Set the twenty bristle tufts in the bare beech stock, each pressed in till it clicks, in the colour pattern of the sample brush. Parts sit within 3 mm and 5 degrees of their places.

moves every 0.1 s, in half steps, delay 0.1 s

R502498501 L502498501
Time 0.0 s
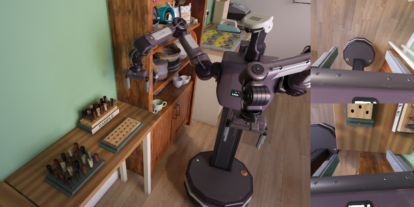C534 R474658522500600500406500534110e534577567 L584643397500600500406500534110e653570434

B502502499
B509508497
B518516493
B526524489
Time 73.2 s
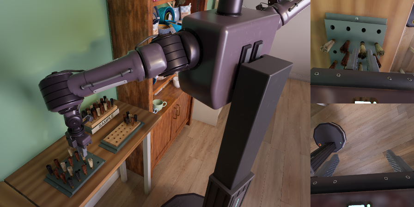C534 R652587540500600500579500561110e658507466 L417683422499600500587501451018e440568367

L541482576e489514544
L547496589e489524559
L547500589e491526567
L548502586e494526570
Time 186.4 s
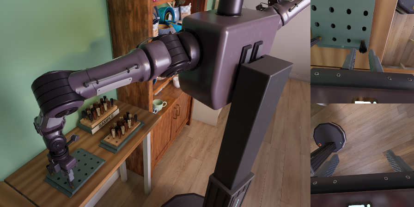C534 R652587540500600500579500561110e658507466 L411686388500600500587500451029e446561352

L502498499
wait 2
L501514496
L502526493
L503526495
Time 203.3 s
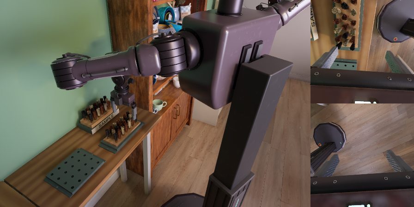C534 R652587540500600500579500561110e658507466 L462658460500600500587500451110e436568395

done
